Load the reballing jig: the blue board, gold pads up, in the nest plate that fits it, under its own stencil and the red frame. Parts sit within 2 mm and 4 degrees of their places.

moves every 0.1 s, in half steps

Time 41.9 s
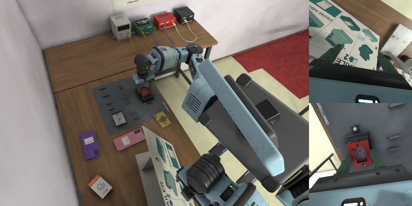C553 R490736446502600498410501456055e558695480 L533681291501600500559499419110e587644240

R498514501
R498510501
R498506501
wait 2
R500500500
hold
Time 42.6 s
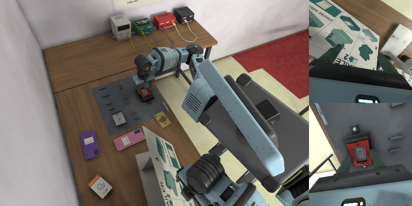C553 R490738446501600497410500456055e559695480 L533681291501600500559499419110e587644240

hold
hold
R498500501500500500512
hold
hold
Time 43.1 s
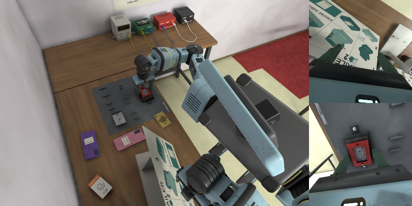C553 R490738446501600497410500456067e559695480 L533681291501600500559499419110e588644240

hold
R500488500
R500458500e495482503
R499424503502500499540e490462503 Le500500500
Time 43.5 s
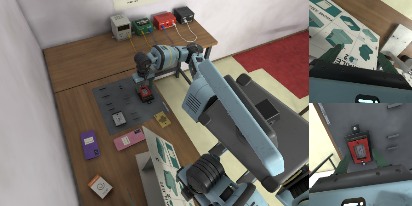C553 R490734447501600497410500456067e558694480 L533681291501600500559499419110e588644240

R498394510503500501540e481464503 Le500500500
R497380517503500501537e480456501
R499384521503500501500e478458500
R498400519e479462499
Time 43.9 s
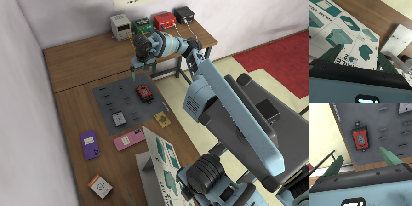C553 R490707450500600500410500456109e554685480 L533681291501600500559499419110e587644240

R497424513e487456497
R499452507e496460497
R499478503
hold
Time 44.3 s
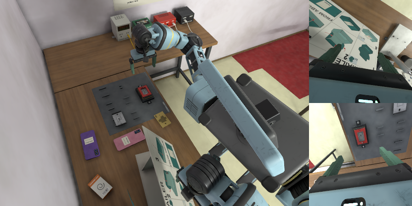C553 R489698452501600500410500456109e553677480 L533681291501600500559499419110e588644240

hold
R500500500501500502500
hold
hold
hold
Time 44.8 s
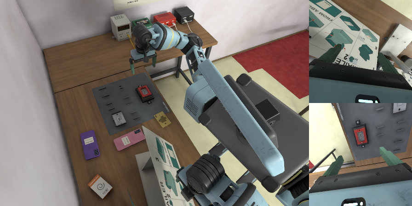C553 R489698452500600500410500456109e553678480 L533681291501600500559499419110e588644240

hold
hold
hold
hold
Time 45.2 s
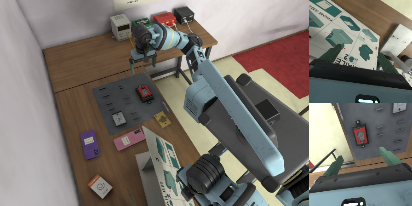C553 R489698452500600500410500456109e553678480 L533681291501600500559499419110e588644240

hold
hold
hold
hold
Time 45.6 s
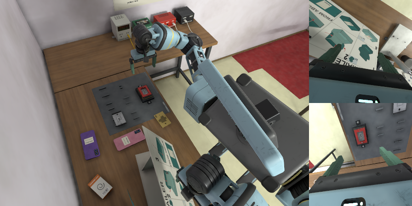C553 R489698452500600500410500456109e553678480 L533681291501600500559499419110e588644240

done
